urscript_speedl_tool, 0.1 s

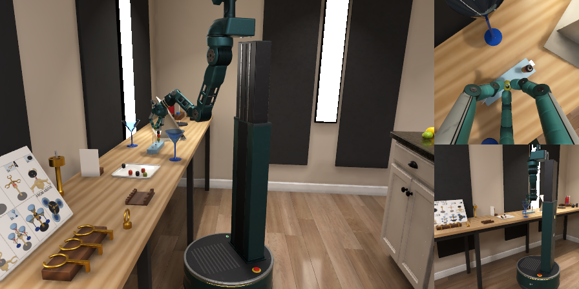R -379 439 2103, -32 91 27, 91 22 36, 12, tips 0 -13 152, 14 8 153, -11 6 152. Base. Camera 593, 0 25 97, 100 -1 0

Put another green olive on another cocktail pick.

speedl(in_tool([-0.025, 0.013, 0.046, 0.00, 0.00, 0.00]), a=5)
rq_move(255)
set_thumb([0.000, 0.000, 0.000])
set_index([0.000, 0.000, 0.000])
set_middle([0.000, 0.000, 0.000])
set_base([0.000, 0.000, 0.00])
